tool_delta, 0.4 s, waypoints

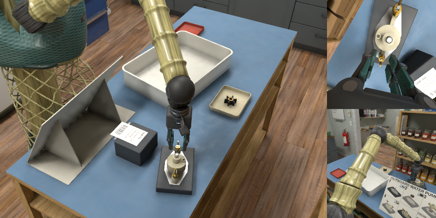R 54 896 836, 0 100 1, -99 0 12, 34. Base. Camera 989, 0 67 75, 100 0 0

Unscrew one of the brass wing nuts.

R501500501500500500468 B500500500
